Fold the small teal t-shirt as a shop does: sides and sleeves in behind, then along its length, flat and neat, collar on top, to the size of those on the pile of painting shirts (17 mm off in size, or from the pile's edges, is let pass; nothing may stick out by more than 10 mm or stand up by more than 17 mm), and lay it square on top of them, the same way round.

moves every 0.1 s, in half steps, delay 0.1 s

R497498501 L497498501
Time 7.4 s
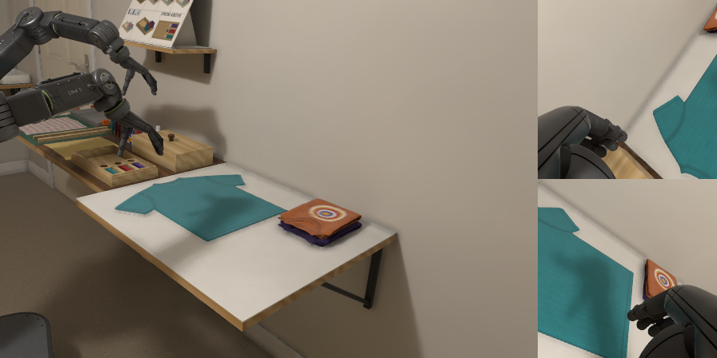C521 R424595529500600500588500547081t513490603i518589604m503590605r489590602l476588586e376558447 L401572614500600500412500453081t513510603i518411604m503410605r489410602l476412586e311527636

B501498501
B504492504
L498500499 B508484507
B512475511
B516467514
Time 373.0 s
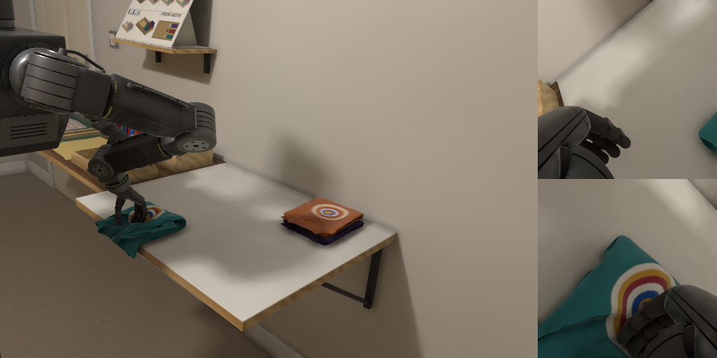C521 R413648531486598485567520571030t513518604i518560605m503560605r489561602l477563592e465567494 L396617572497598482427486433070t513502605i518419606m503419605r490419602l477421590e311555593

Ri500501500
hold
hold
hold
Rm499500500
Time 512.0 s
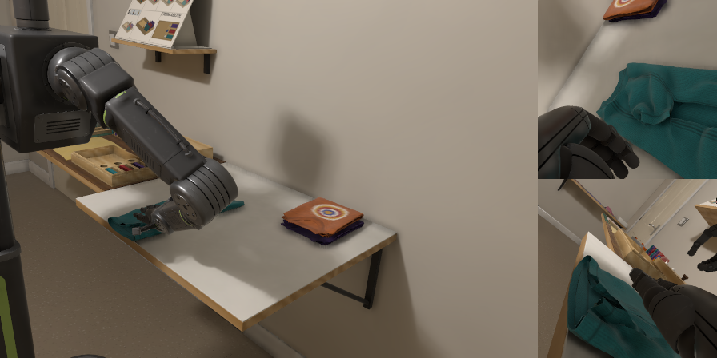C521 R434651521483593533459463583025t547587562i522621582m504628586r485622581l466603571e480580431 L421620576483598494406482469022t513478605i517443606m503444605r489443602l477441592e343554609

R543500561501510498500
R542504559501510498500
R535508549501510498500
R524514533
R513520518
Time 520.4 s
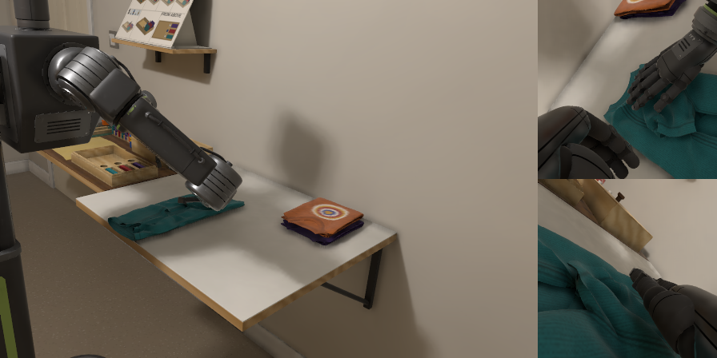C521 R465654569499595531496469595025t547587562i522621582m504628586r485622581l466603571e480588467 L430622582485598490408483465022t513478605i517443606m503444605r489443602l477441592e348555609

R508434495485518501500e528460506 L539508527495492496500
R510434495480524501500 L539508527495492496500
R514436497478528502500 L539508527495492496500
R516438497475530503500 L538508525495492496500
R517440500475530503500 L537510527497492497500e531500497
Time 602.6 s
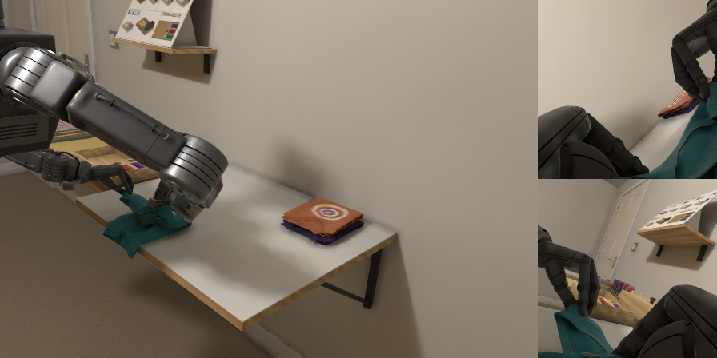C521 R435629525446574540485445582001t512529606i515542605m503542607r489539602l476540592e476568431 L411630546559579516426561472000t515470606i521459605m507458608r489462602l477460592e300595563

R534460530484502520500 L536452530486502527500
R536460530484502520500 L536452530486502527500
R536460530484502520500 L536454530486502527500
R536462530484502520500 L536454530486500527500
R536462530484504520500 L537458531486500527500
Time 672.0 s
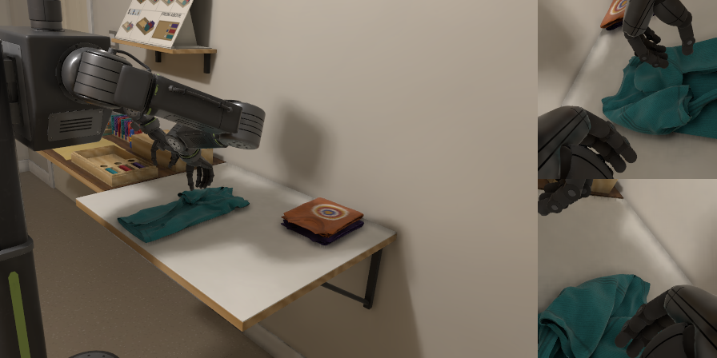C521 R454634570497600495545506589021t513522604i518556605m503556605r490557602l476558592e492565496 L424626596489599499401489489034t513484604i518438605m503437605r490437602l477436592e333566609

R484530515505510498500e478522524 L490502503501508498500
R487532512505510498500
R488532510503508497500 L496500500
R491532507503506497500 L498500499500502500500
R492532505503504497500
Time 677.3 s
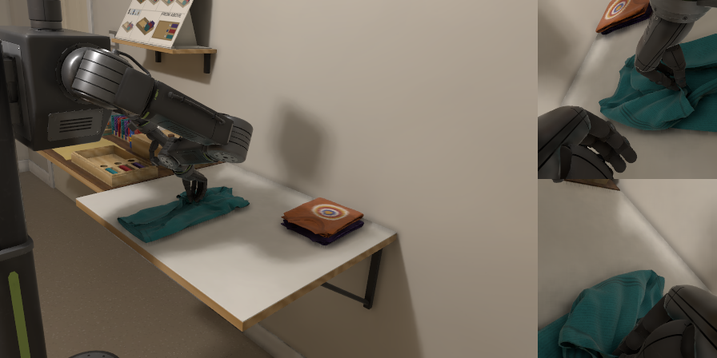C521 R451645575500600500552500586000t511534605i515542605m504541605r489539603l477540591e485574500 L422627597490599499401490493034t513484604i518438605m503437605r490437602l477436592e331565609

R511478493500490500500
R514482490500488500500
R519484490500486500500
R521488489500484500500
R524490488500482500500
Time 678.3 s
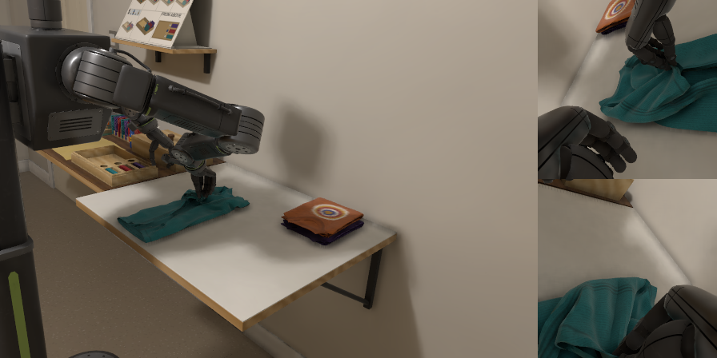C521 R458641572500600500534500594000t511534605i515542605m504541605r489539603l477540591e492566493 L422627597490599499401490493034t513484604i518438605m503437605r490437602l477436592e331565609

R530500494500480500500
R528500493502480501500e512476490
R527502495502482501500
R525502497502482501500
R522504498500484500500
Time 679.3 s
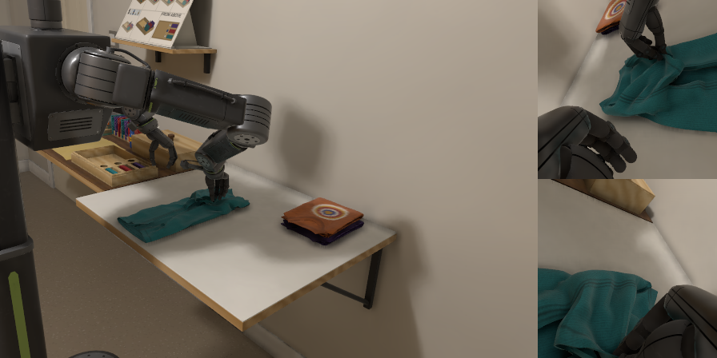C521 R468642571500600500510500600000t511534605i515542605m504542605r489539603l477540591e496560490 L422627597490599499401490493034t513484604i518438605m503437605r490437602l477436592e331565609

R511510498500492500500
R509508499501492498500
R505506498
hold
R501500498500498500500
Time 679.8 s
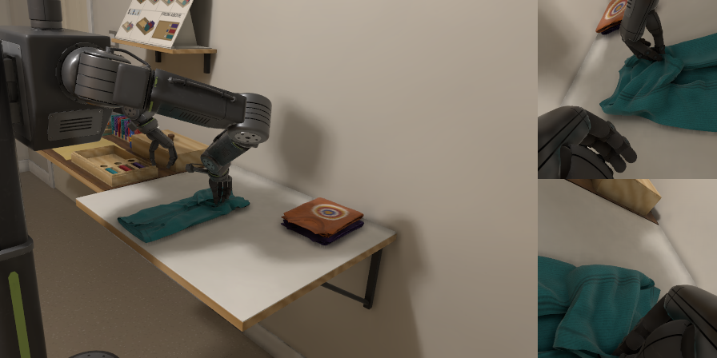C521 R471644571500600500504500600000t511534605i515542605m504542605r489539603l477540591e496559490 L422627597490599499401490493034t513484604i518438605m503437605r490437602l477436592e331565609

R499500497
hold
hold
R498504499
R497508501
R494512504
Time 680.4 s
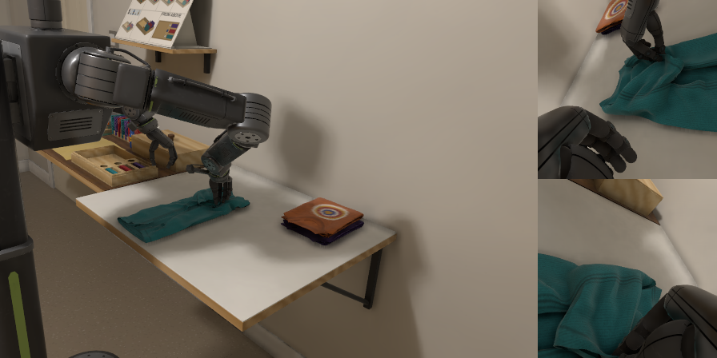C521 R471645571500600500503500600000t511534605i515542605m504542605r489539603l477540591e496559490 L422627597490599499401490493034t513484604i518438605m503437605r490437602l477436592e331565609

R494512504
hold
hold
hold
hold
Rt503516494i502490496m500497498r500501500l500502501
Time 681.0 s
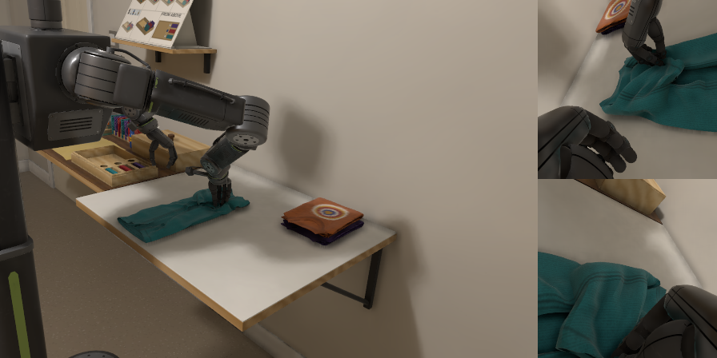C521 R470647572500600500503500600000t511534605i515542605m504542605r489539603l477540591e495561491 L422627597490599499401490493034t513484604i518438605m503437605r490437602l477436592e331565609

Rt503504497i503500499m500505499r499510501l498508502
Rt502491499i502513501m500514500r499517500l499516501
Rt501486499i501517501m500514500r500517499l500517500
Rt501485500i500516500m500512500r501511499l501511499
Rt500492500i500507499r501506500l501506499
Rm500502500l501503499
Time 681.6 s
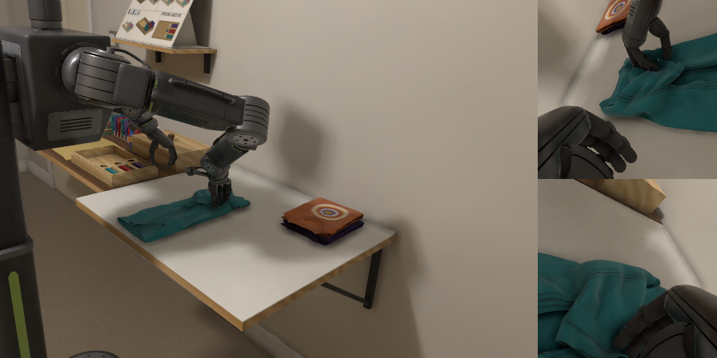C521 R470647572500600500503500600021t513523604i518557606m504557605r489557602l476558592e495561491 L422627597490599499401490493034t513484604i518438605m503437605r490437602l477436592e331565609

Rr500501500
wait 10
R498494499
R498486499498502499500
R498478499 L501498498
R499470497497504501500 L503496497500498500500
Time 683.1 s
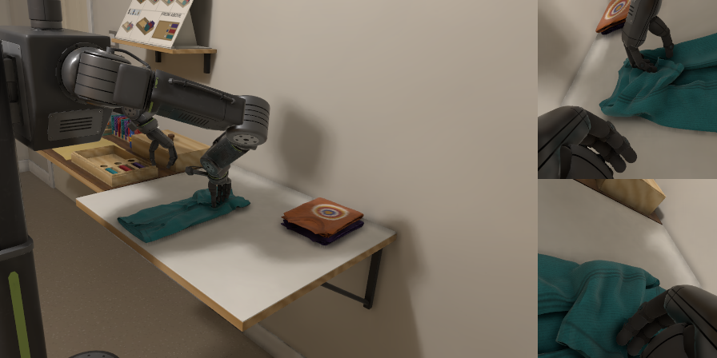C521 R470646572500600500503500600026t513520604i518559605m504559605r490559602l477561591e495560491 L422627597490599499401490493034t513484604i518438605m503437605r490437602l477436592e331565609

R499466497497504501500 L508494497500496500500
R500462496496504500500 L510494495499494502500
R502458494496504500500 L513494494499492502500
R502456490496504500500e508462501 L515494495499490502500
R504454484494506500500e510458497 L517492494500490500500e522502504
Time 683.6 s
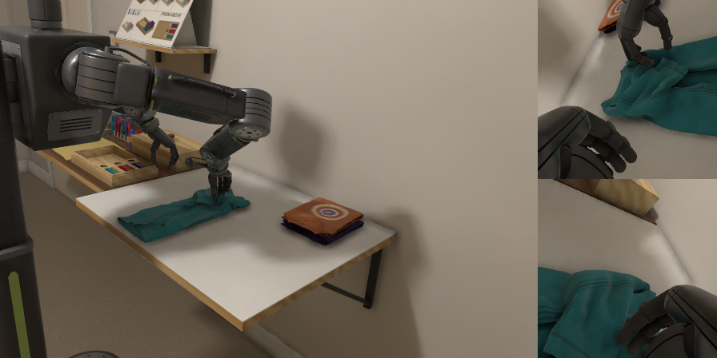C521 R470640571500600498506502600026t513520604i518559605m504559605r490559602l477561591e497556491 L424626597489599499401489490034t513484604i518438605m503437605r490437602l477436592e333565609

R505456481494508500500e510462491 L517492494502490501500
R509456476493508502500e511460487 L517492494502490501500
R511458470493508502500 L517490494501490503500
R511462466493508502500 L520490493499488502500
R512464464494510500500 L520490493499488502500
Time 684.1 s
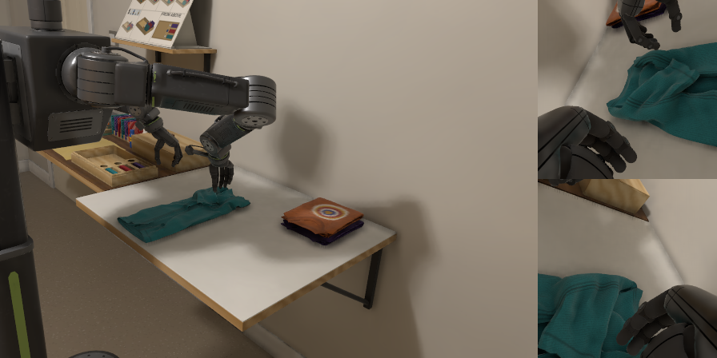C521 R471632568499600494511506599026t513520604i518559605m504559605r490559602l477561591e499548489 L427625596488599498402488484034t513484604i518438605m503437605r490437602l477436592e337566610

R514466463494510500500 L520490493499488502500
R515470461494510500500 L517492494500490500500
R513474460495510502500 L517492494500490500500
R512478462495510502500 L517492494500490500500
R512480464495508502500 L517492494499490502500
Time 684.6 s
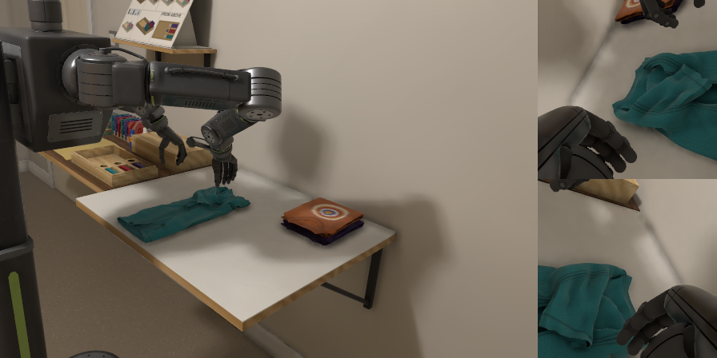C521 R474625561498599490517510598026t513520604i518559605m504559605r490559602l477561591e501543482 L431623595488599497404487476034t513484604i518438605m503437605r490437602l477436592e341567610

R511484466496508500500 L515492495501490503500
R509486469496508500500 L513492494
R508488473 L512492496500494500500
R506490479497506501500 L508494497500494500500
L505496498
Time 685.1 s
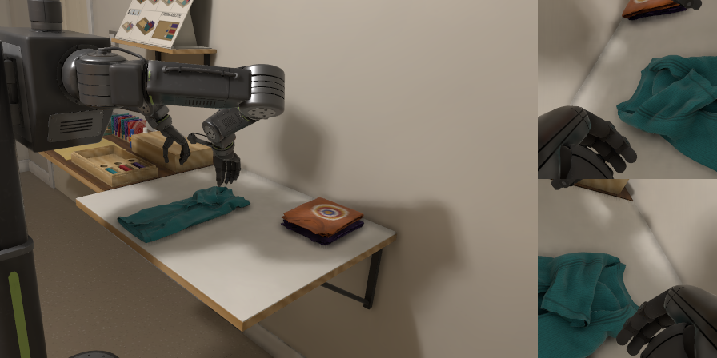C521 R477622554497599487523513597026t513520604i518559605m504559605r490559602l477561591e502541477 L434622594487599496405486471034t513484604i518438605m503437605r490437602l477436592e345568610

R501496492
hold
hold
hold
hold
Rt513504500i501510501m500504501r500501500
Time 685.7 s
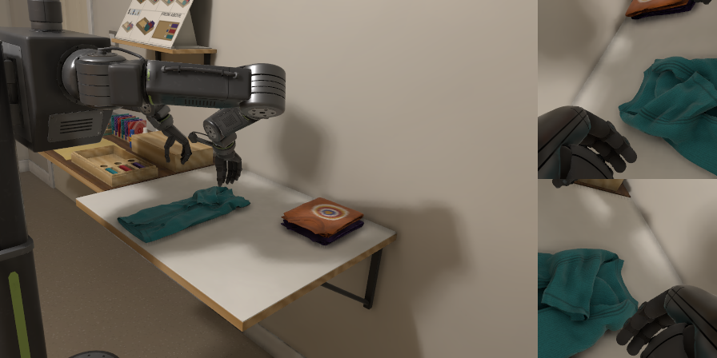C521 R477621553496599487524514596026t513520604i518559605m504559605r490559602l477561591e502541475 L435622594487599495406486469034t513484604i518438605m503437605r490437602l477436592e346569610

Rt533521494i502526499m499519503r499510501l499503500
Rt542538481i503545489m500548497r498533499l495514498
Rt529549468i504548478m500559483r497548490l492528492
Rt501550463i503533480m501542482r497544483l492534484
hold
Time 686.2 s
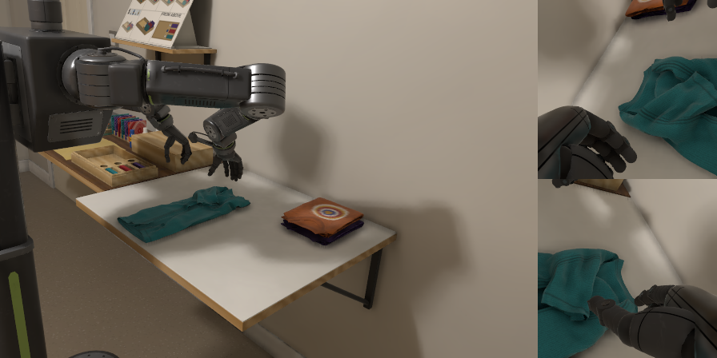C521 R477621553496599487524514596037t560563581i522611591m503614598r487600598l471582587e502541475 L435622594487599495406486469034t513484604i518438605m503437605r490437602l477436592e346569610

Rt489515489i500504495m500508492
Rt493504499i500501498m500506494r500507493l499506494
R498500499t497501500i500502497
R490508503505496498500i500502498r500504496l499503497
R482516504510490497500
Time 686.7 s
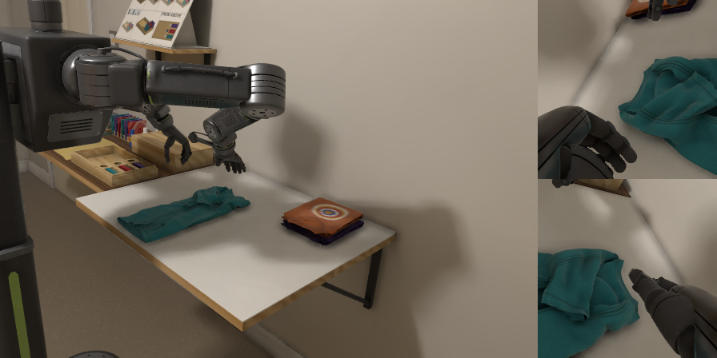C521 R477622553496599487524514596024t547587563i522620582m504628586r486621583l467602573e502541475 L435622594487599495406486469034t513484604i518438605m503437605r490437602l477436592e346569610

R472526507516486497500
R466532511520482497500
R463540514525480497500e496546499
R459544517527478497500e492554503
R458548521527478497500e489564500
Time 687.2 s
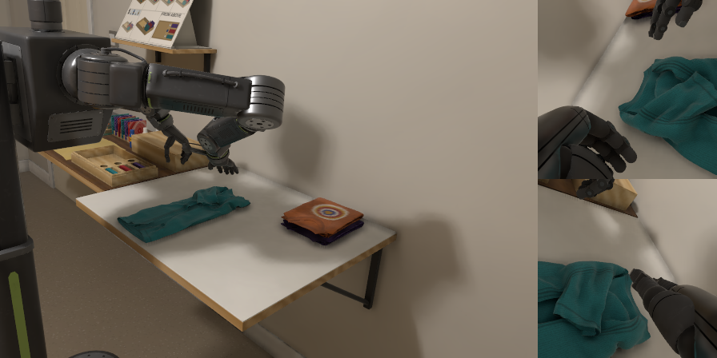C521 R472627556499600498514502599025t546587563i522621581m504629586r485622582l466603572e502547475 L435621594487599495406486469034t513484604i518438605m503437605r490437602l477436592e346569610

R457550524529478498500e485574501
R458552531529478498500
R461554536529478498500
R464554544526478499500
R468554550525480501500
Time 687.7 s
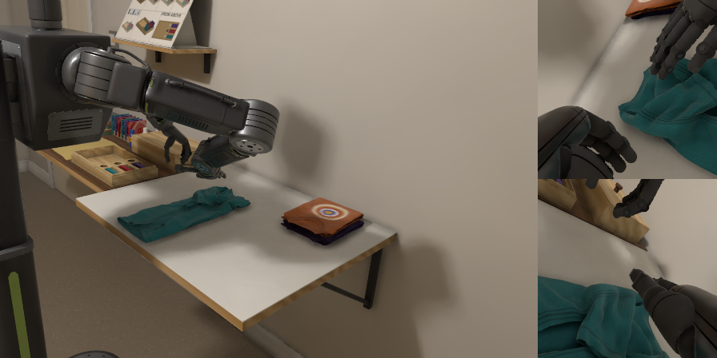C521 R464637562500599516499484599025t546587563i522621581m504629586r485622582l466603572e499560475 L435622594487599495406486469034t513484604i518438605m503437605r490437602l477436592e346568610

R471552553523480502500
R477550555521482501500
R480548554519484501500
R482544553516486502500
R485538550515488501500
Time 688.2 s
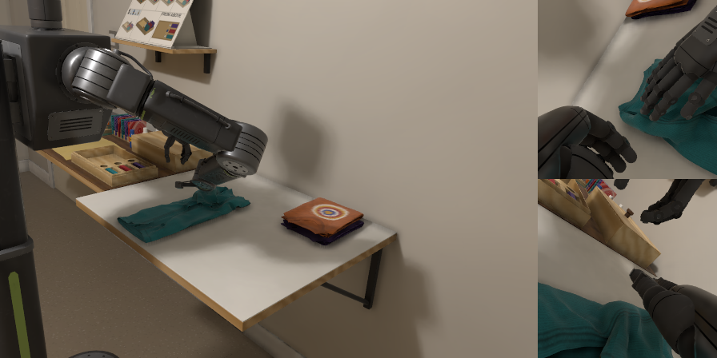C521 R459647573496596529487471595025t546587563i522621581m504629586r485622582l466603572e493573479 L435622594487599495406486469034t513484604i518438605m503437605r490437602l477436592e346568610

R488532543512490502500
R493528529
R494524515
R496524505
R500524500503500499500
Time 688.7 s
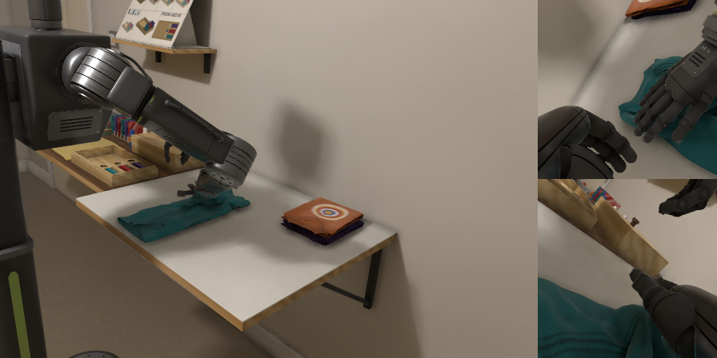C521 R457653580493594534482465592025t546587563i522621581m504629586r485622582l466603572e487582483 L435622594487599495406486469034t513484604i518438605m503437605r490437602l477436592e346568610

R499526497
R501528498
R498528499
R499528497
R499524497
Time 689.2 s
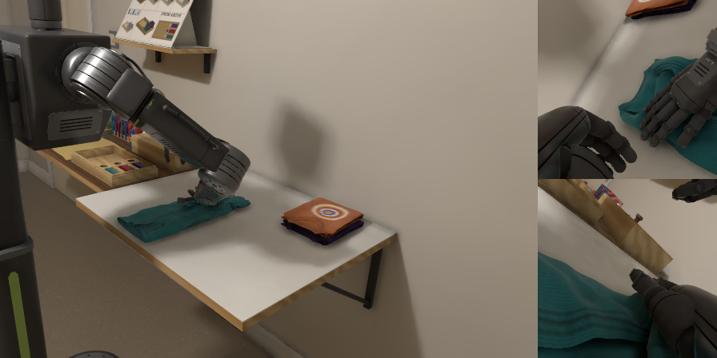C521 R457659580493593535482464592025t546587563i522621581m504629586r485622582l466603572e484587483 L435622594487599495406486469034t513484604i518438605m503437605r490437602l477436592e346568610

R499522497
hold
hold
R499492497
R501478498
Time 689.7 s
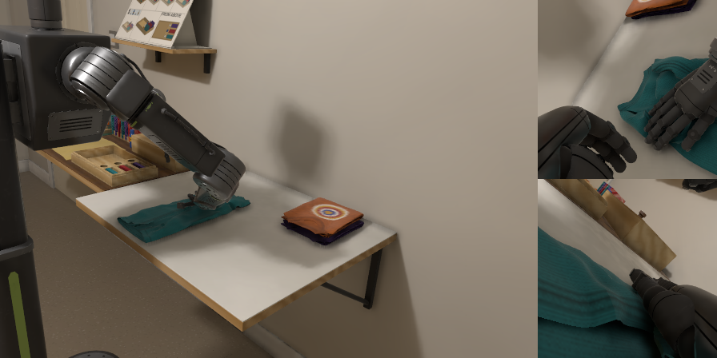C521 R457662580493593535482464592025t546587563i522621581m504629586r485622582l466604572e481590483 L435622594487599495406486469034t513484604i518438605m503437605r490437602l477436592e346568610

R501464498l500500499
R500458500l500499500
R500456500
R500460500
R507468505500502500500l500501500
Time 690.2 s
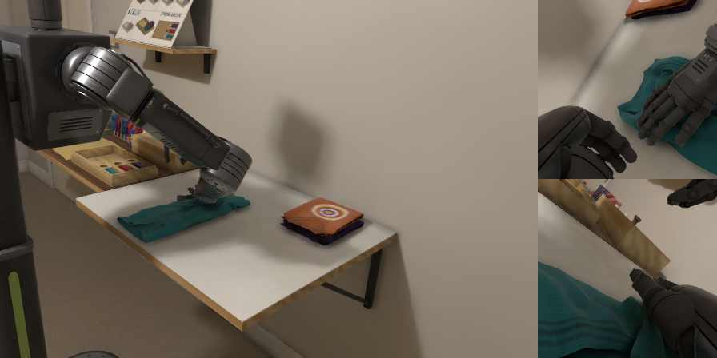C521 R457656580493593535482464592025t546587563i522621581m504629586r485622582l467602572e485586483 L435622594487599495406486469034t513484604i518438605m503437605r490437602l477436592e346568610

R515476510500506500500
R525482518500508500500
R531488525500512500500l500500499
R534494528500512500500
R536500529500514500500
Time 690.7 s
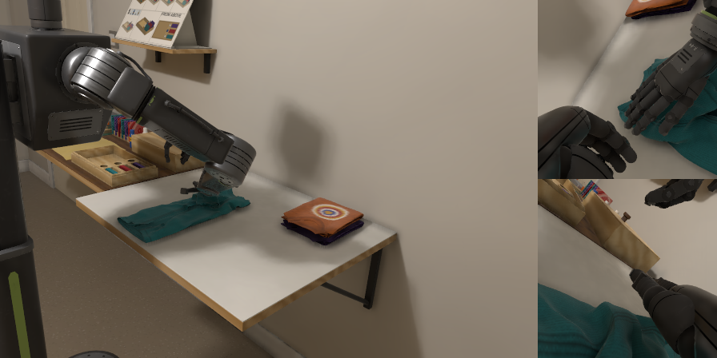C521 R461652583495593535486464592025t546587563i522621581m504629586r485622582l467603572e487582484 L435622594487599495406486469034t513484604i518438605m503437605r490437602l477436592e346568610

R534504528500512500500l500501499
R530508522500512500500
R520514516
R510518508l500501498
R504524501
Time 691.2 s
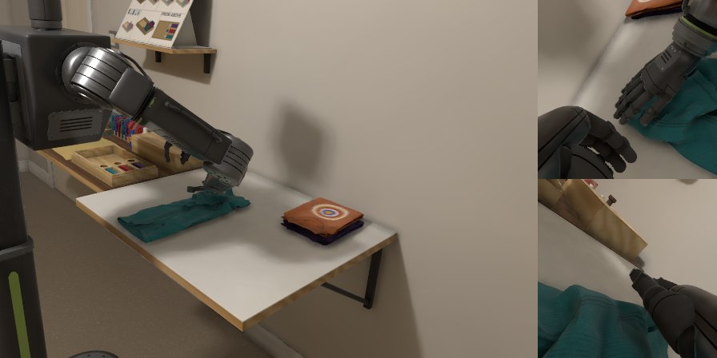C521 R467653588497594535493465593025t546587563i522621581m504629586r485622582l467604571e485583488 L435622594487599495406486469034t513484604i518438605m503437605r490437602l477436592e346568610

R501528498
R499532497l500501499
R498534499
R499532497
R499528497l499501498
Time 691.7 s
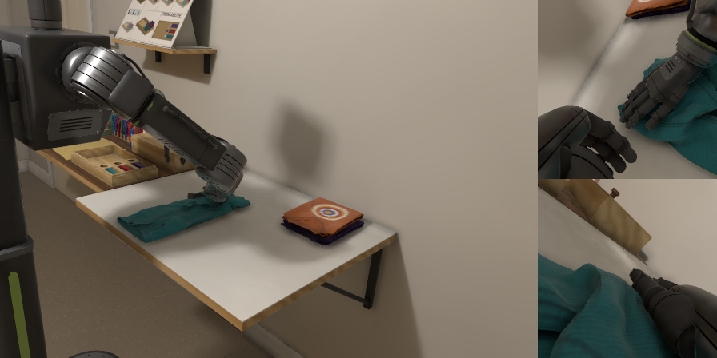C521 R468659589497594535493465593025t546587563i522621581m504629586r485622582l467604572e481587489 L435622594487599495406486469034t513484604i518438605m503437605r490437602l477436592e346568610

R499518497
hold
Rl500501499
hold
hold
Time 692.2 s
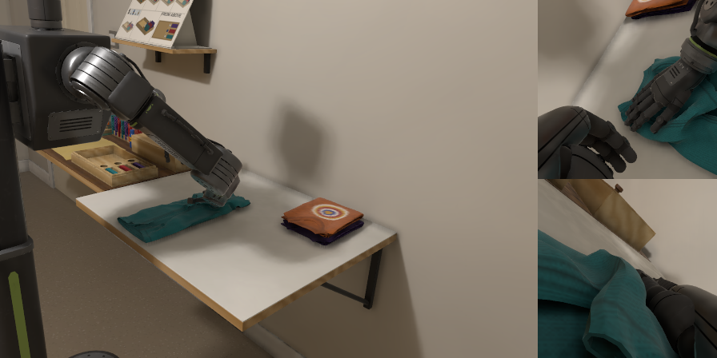C521 R468662589497593535493464593025t546587563i522621581m504629586r485622582l466603572e479590489 L435622594487599495406486469034t513484604i518438605m503437605r490437602l477436592e346568610

Rl500501498
R499494497
R499482497
R501470498l500501499
R501460498l500501499
R498456499e531464503
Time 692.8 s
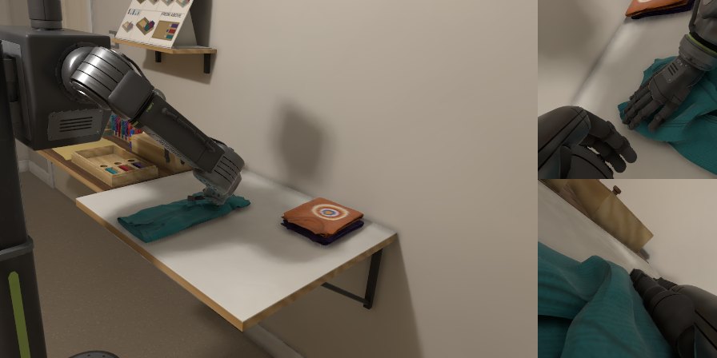C521 R468660589498593535494464593025t546587563i522621581m504629586r485622582l467603572e480589489 L435622594487599495406486469034t513484604i518438605m503437605r490437602l477436592e346568610

R498456499l500501498e528464504
R498462489e526470493
R497472469500504500500e523482474
R494480447500508500500l499501499e521494450
R493486427502512501500l499501499e518504430
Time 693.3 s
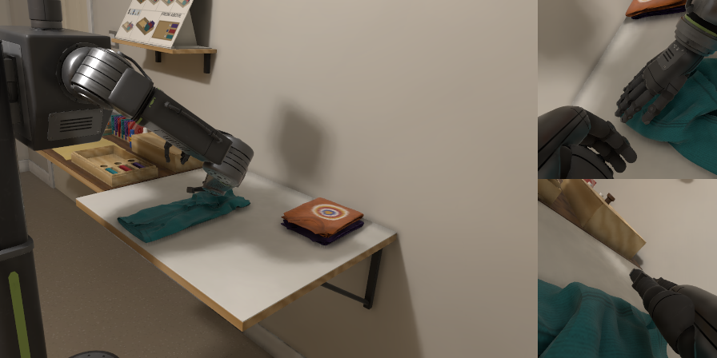C521 R467653586498593535494465593025t546587563i522621581m504629586r485622582l467603572e485583487 L435622594487599495406486469034t513484604i518438605m503437605r490437602l477436592e346568610

R491492415502514501500e511510419
R491498409500514500500l500501499e505514412
R491504411500514500500e498516416
R492508420500512500500
R494512438500510500500
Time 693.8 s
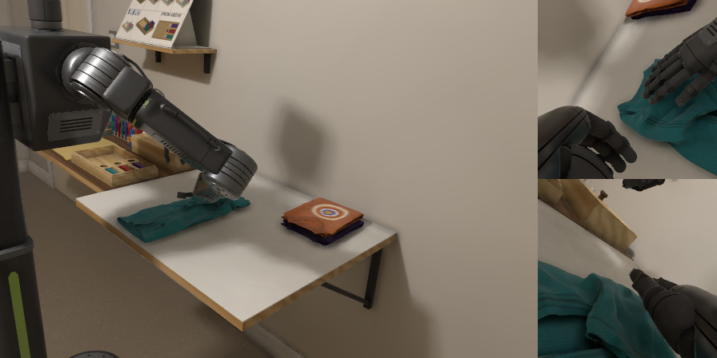C521 R466652570501593536503464593025t546587563i522621581m504629586r485622582l466604571e488585472 L435622594487599495406486469034t513484604i518438605m503437605r490437602l477436592e346568610

R495518462
R496522482
R498528493
R499530497
R499534497
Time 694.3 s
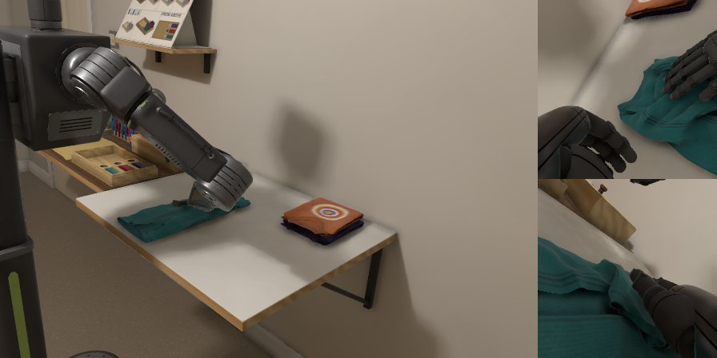C521 R466656564502593536506464593025t546587563i522621581m504629586r485622582l466604570e486588464 L435622594487599495406486469034t513484604i518438605m503437605r490437602l477436592e346568610

R499532497
R499530497
R499522497
hold
R498500499
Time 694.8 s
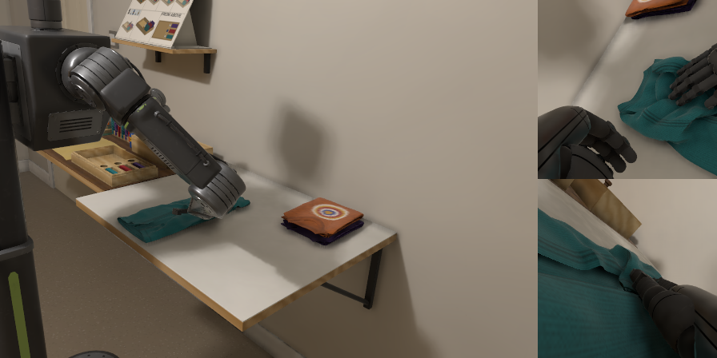C521 R466662564502593536506464593025t546587563i522621581m504629585r485622582l466604570e482592464 L435622594487599495406486469034t513484604i518438605m503437605r490437602l477436592e346568610

R498486499
R498474499i500499501
R498462499i500498501
R500456500i500499501
R499458497
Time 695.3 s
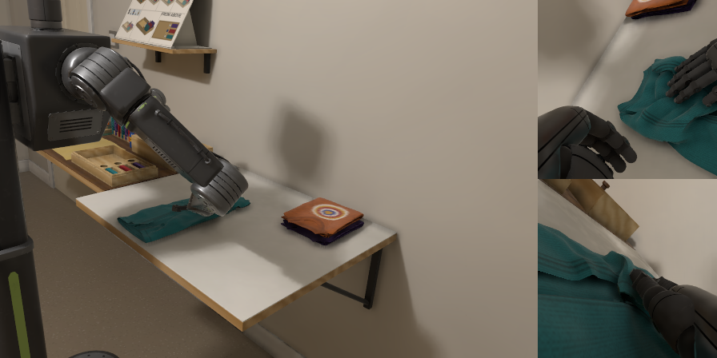C521 R465658564503593536506464593025t546587563i522620582m504629585r485622582l466604570e483590464 L435622594487599495406486469034t513484604i518438605m503437605r490437602l477436592e346568610

R506464500500502500500
R518474504500506500500e517480506
R533482510500512500500
R544486514500518500500
R553490518500522500500
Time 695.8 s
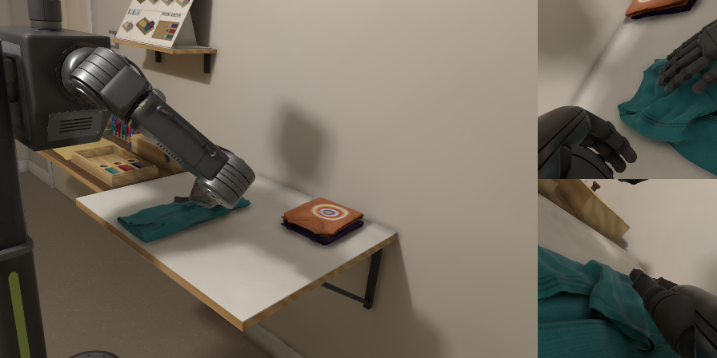C521 R469652565504593536510464593025t546587563i522620582m504629585r485622582l466604570e487586464 L435622594487599495406486469034t513484604i518438605m503437605r490437602l477436592e346568610

R555496519500522500500
R553502518500522500500
R549506516500520500500
R538510512500516500500
R523516507
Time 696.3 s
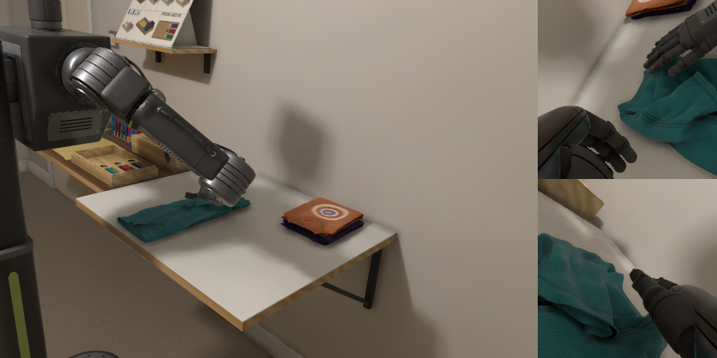C521 R479652569508593534523464591025t546587563i522620582m504629585r485622582l466604570e487586467 L435622594487599495406486469034t513484604i518438605m503437605r490437602l477436592e346568610

R512522502
R504528500
R500532500
R498534499e484518509
R498532499e484518509
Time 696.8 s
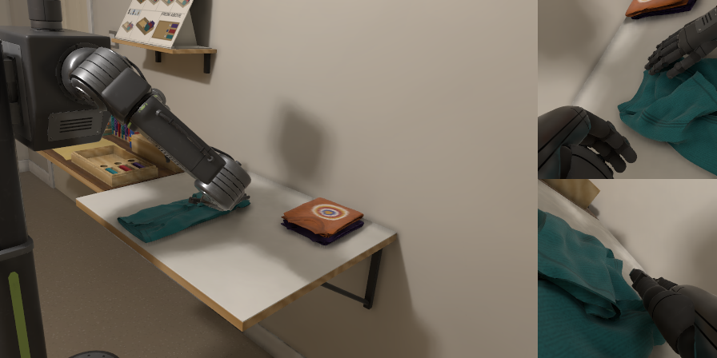C521 R481657570509594534526465590025t546587563i522620582m504629585r485622582l466604570e484589468 L435622594487599495406486469034t513484604i518438605m503437605r490437602l477436592e346568610

R499530497e485516507
R499522497e487514506
R497514497e492508503
R499500497
R497486497500502500500
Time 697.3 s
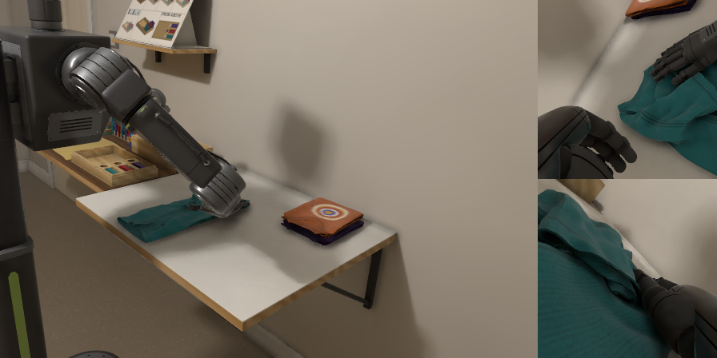C521 R481662570509593534526465590025t546587563i522620582m504629585r485622582l466604570e482592469 L435622594487599495406486469034t513484604i518438605m503437605r490437602l477436592e346568610

R498474495498504499500
R497466490496504500500
R495460490495504502500
R495456490495506502500
R495456490495506502500
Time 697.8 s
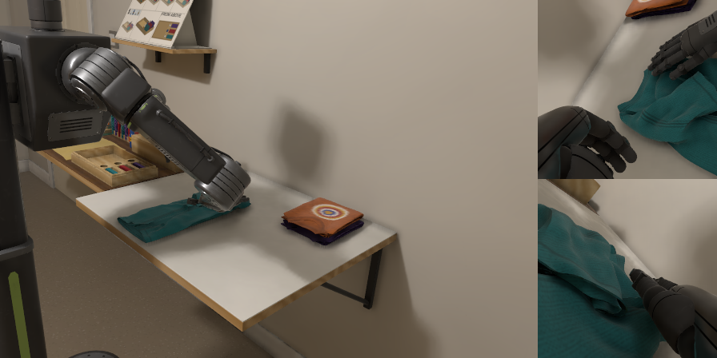C521 R481657569510594532528466590025t546587563i522620582m504629585r485622582l466604570e484589468 L435622594487599495406486469034t513484604i518438605m503437605r490437602l477436592e346568610

R495458492
R497468492496504500500
hold
hold
hold
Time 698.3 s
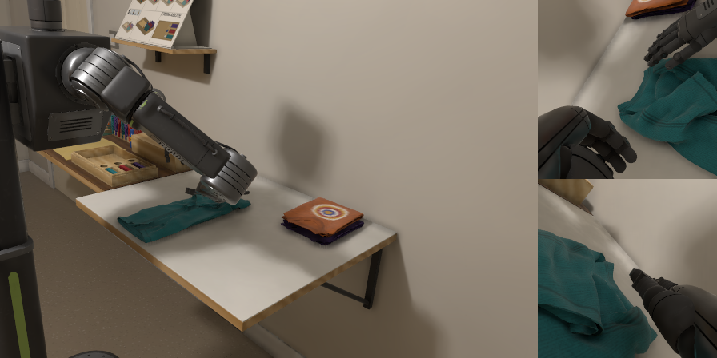C521 R480651567510595529531469590025t546587563i522620582m504629585r485622582l466604570e488585467 L435622594487599495406486469034t513484604i518438605m503437605r490437602l477436592e346568610

hold
hold
R499498502 L502498501 B499500500
R504498506 L504498506 B496499500
R507498511 L507498511 B493498500
R509498516 L509498516 B490498500
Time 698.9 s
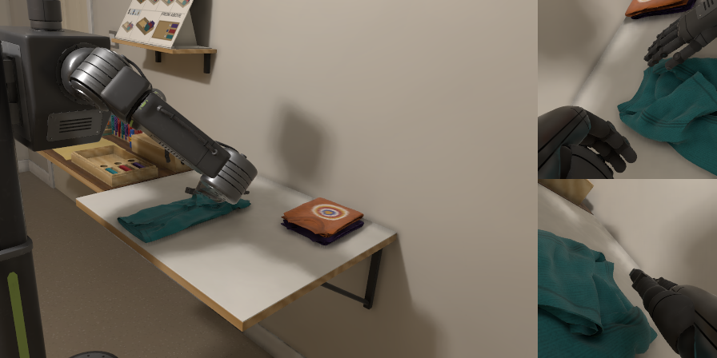C521 R480651567510595529531469590025t546587563i522620582m504629585r485622582l466604570e488585467 L435622594487599495406486469034t513484604i518438605m503437605r490437602l477436592e346568610

R513498522e503492527 L514498520 B488498500
R515498527 L515498527 B487497500
R520498531 L518500530 B486496501
R520498531 L522500532 B486496501
R520498531 L522500532 B485497500
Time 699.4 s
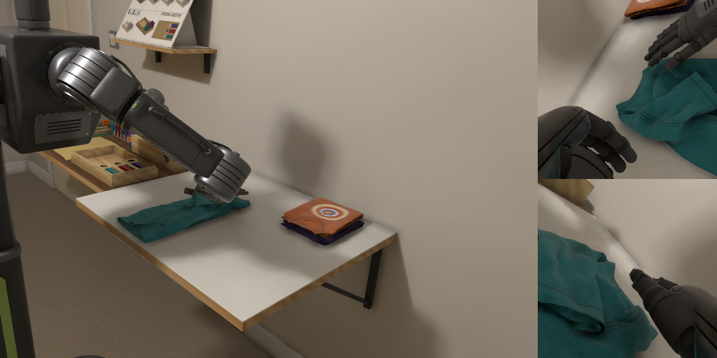C521 R480651566510595529531469590025t546587563i522620582m504629585r485622582l466604570e485584466 L434622593487599495406486469034t513484604i518438605m503437605r490437602l477436592e344568604

R519498529 L518498530 B486497500
R517498530 L517498530 B487497500
R516498525 L514498525 B489498501
R513498522 L514500520 B491498500
R509498516 L510498514 B494499500
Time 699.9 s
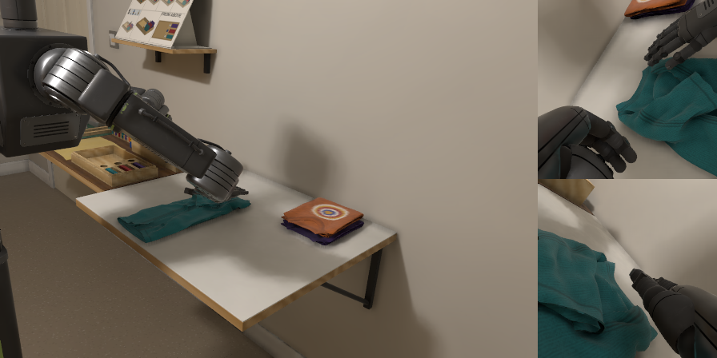C521 R480651566510595529531469590025t546587563i522620582m504629585r485622582l466604570e480583466 L434622593487599495406486469034t513484604i518438605m503437605r490437602l477436592e343567598

R507498509 L507498511
hold
hold
hold
hold
